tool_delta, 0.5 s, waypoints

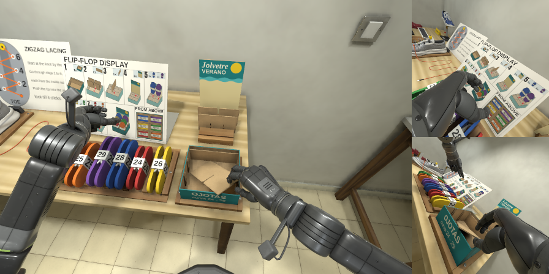R 83 497 266, -34 83 45, -48 -56 68, 17, tips 15 31 125, 23 63 125, 6 63 126, -10 40 66, -21 39 60. L -294 401 444, 43 57 70, 85 1 -53, 47, tips 15 -16 124, 24 -78 125, 6 -78 125, -10 -40 66, -22 -39 60. Base. Head 0 48. Camera 1463, 0 74 67, 100 0 0

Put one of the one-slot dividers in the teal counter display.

R502503519500500500499t500500500i500500500m500500500r500500500l500500500 L500500500500500500499t500500500i500500500m500500500l500500500
